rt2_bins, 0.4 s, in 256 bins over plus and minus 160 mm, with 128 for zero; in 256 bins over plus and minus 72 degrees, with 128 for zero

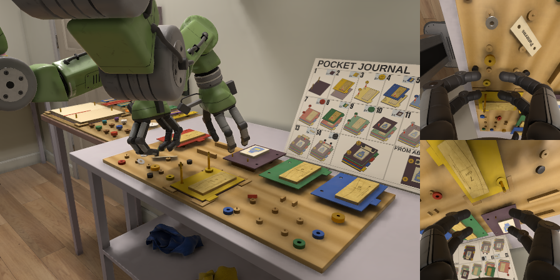R 492 14 904, 30 -10 -95, 36 93 1, 66, tips 18 -41 142, 18 41 142, -18 41 143, -18 -41 143. L 382 151 863, 0 -22 -97, 100 1 0, 28, tips 18 22 131, 18 -22 131, -18 -22 131, -18 22 131. Base. Camera -100 -529 1183, 66 68 -33, 71 -70 -2

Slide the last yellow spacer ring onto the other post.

0 153 54 132 132 139 102 17 128 111 128 128 145 128 128 144 128 128 112 128 124 93 117 128 128 128 199 128 128 128 128 128 128 128 128 128 128 128 128 128 128 128
